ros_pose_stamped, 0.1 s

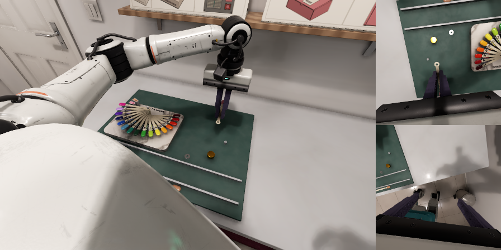R 326 -152 301, 0 0 -100, 0 -100 0, 128. L 518 268 110, 0 0 -100, -43 90 0, 8. Base. Camera 128 55 501, 50 48 -72, 69 -73 0
right_pose: {position: {x: 0.3256, y: -0.1519, z: 0.3009}, orientation: {x: -1.000, y: 0.000, z: 0.000, w: 0.000}}
right_gripper: {position: 0.1280}
left_pose: {position: {x: 0.5177, y: 0.2681, z: 0.1102}, orientation: {x: -0.219, y: 0.976, z: -0.001, w: 0.002}}
left_gripper: {position: 0.0079}
base: {forward: 0.0000, left: 0.0000, turn_left: 0.000}

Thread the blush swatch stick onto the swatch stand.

right_pose: {position: {x: 0.3257, y: -0.1518, z: 0.3009}, orientation: {x: -1.000, y: 0.000, z: 0.000, w: 0.000}}
left_pose: {position: {x: 0.5179, y: 0.2680, z: 0.1136}, orientation: {x: -0.220, y: 0.976, z: -0.001, w: 0.002}}
left_gripper: {position: 0.0000}
base: {forward: 0.0000, left: 0.0001, turn_left: 0.000}
